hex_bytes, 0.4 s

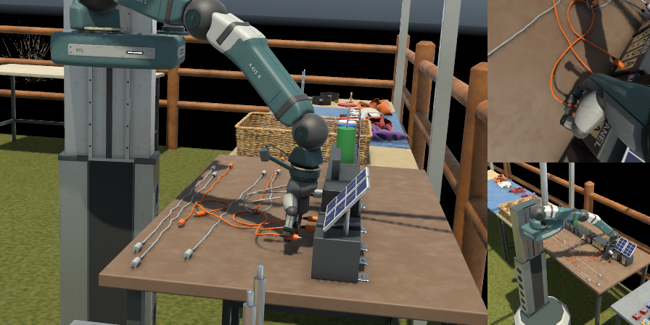R 112 467 1422, -18 81 -55, 14 58 81, 0, tips 17 37 105, 19 58 107, 6 44 63. Base. Camera 498, 1 21 98, 100 -4 0

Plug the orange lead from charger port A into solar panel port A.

73182E8368007F07E4FFF800800800800800800800800800800800800
